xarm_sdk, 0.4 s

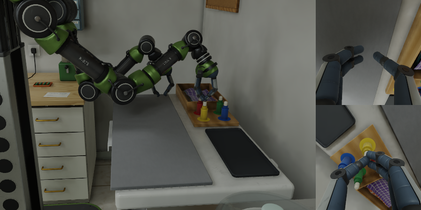R 685 -65 118, 0 0 -100, -87 50 0, 0, tips 0 -6 145, 12 4 146, -12 4 146. L 530 122 80, 0 0 -100, 100 1 0, 19, tips 0 18 145, 12 -17 146, -12 -17 146. Base. Camera 342 -1245 513, 12 93 -34, 99 -12 2
right.set_servo_cartesian([684.6, -65.4, 118.1, 179.9, -0.2, -120.1])
right.set_gripper_position(0)
right.move_thumb(0.0, -5.9, 144.7)
right.move_index(11.5, 4.3, 146.3)
right.move_middle(-11.5, 4.4, 146.0)
left.set_servo_cartesian([530.0, 121.9, 79.9, 179.9, 0.0, 90.7])
left.set_gripper_position(125)
left.move_thumb(0.0, 18.4, 145.0)
left.move_index(11.5, -17.3, 146.1)
left.move_middle(-11.5, -17.3, 146.1)
base.move(0.0, 0.0, 0.0)

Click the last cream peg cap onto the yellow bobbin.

right.set_servo_cartesian([684.8, -65.0, 115.2, 179.9, -0.2, -120.1])
right.move_thumb(0.0, -3.7, 144.2)
right.move_index(11.5, 1.3, 146.0)
right.move_middle(-11.5, 2.5, 145.7)
left.set_servo_cartesian([530.0, 122.0, 79.9, 179.9, -0.1, 90.7])
left.set_gripper_position(130)
left.move_thumb(0.0, 18.5, 145.0)
left.move_middle(-11.5, -17.3, 146.0)
base.move(0.0, 0.1, 0.0)
